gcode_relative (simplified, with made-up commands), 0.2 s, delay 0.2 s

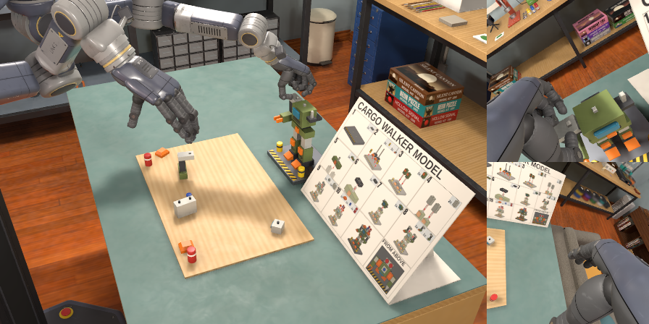R 483 -61 411, 0 0 -100, 100 0 0, 96, tips 15 -12 123, 21 106 124, 4 106 125, -13 107 122, -28 104 102. L 650 479 197, 10 -12 -99, -80 -60 -1, 15, tips 17 -26 106, 17 -68 108, 6 -44 74, -10 -40 66, -21 -39 60. Base. Camera 827 -809 914, -20 78 -59, 97 25 -1

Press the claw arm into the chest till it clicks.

T2 G91 G1 X0.0 Y0.0 Z0.0 A0.0 B0.0 C0.0 S4.3
T2 M100 (thumb) 0.5 -4.1 0.5
T2 M100 (index) 1.0 5.6 0.2
